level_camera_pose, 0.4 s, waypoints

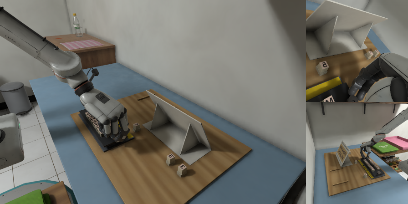R -147 454 546, 0 100 0, 93 0 -37, 22, tips 21 43 177, 34 86 179, 9 87 178, -14 57 93, -31 56 84. Base. Camera 511, 0 49 87, 100 0 0
R463613387500600500593500463022t500500500i500500500m500500500r500500500l500500500 B500500500

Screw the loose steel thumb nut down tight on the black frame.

R463614387500600500576500435018t500500499i500495499m500496500r500500499
